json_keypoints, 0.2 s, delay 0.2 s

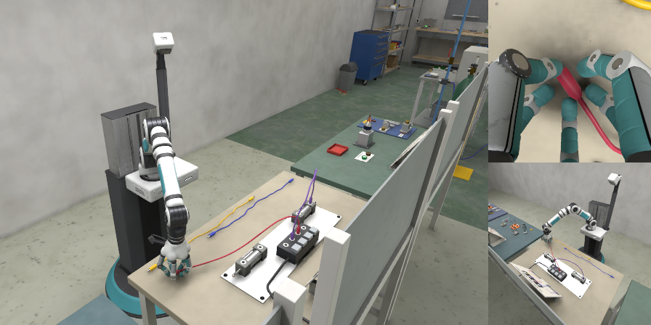R 591 -325 20, -4 -6 -100, 52 85 -8, 35, tips 0 -25 147, 24 -8 146, 15 20 146, -15 21 146, -24 -7 147. Base. Camera 1399 -951 1009, -55 69 -46, 77 64 3
{"arm": {"points": [596.3, -317.7, 139.8, 577.0, -348.7, 22.2, 605.4, -302.1, 18.0], "thumb": [0.0, -25.2, 146.5], "index": [24.1, -7.7, 146.3], "middle": [14.8, 20.2, 146.5], "ring": [-15.4, 20.8, 146.4], "little": [-23.6, -7.3, 146.5]}, "base": [0.0, 0.0, 0.000]}

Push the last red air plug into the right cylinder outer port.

{"arm": {"points": [596.2, -316.1, 137.5, 578.9, -343.6, 19.7, 602.6, -304.7, 16.0], "thumb": [0.0, -26.4, 146.3], "index": [17.4, -6.0, 146.4], "middle": [9.9, 13.5, 146.6], "ring": [-11.4, 15.4, 146.4], "little": [-15.4, -4.6, 146.6]}, "base": [0.0, 0.0, -0.001]}
